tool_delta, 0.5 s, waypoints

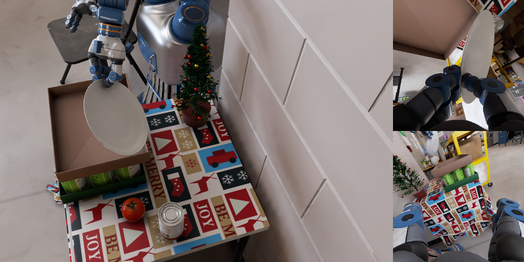R -434 930 1292, 17 18 -97, -91 40 -9, 115, tips 0 -72 116, 15 70 117, -15 70 117. L -224 696 708, -15 79 -59, 83 -23 -51, 0, tips 0 14 113, 15 -4 118, -15 -5 118. Camera 1081, 3 79 61, 100 -3 0

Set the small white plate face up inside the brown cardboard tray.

R500500500 L535435493491500568500t500485488i499510494m501512493
